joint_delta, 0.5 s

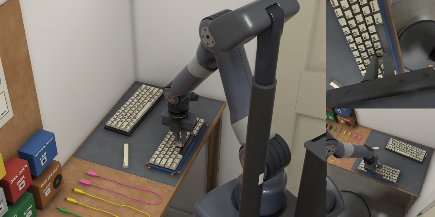R joints -7 36 107 -13 34 74, 445 18 55, 8 -12 -99, -83 -55 0, 14. Torso joints 497. Base. Camera -745 835 1252, 68 -43 -59, -54 -84 -2

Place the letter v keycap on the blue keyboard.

R500517500494483506497 B500500500
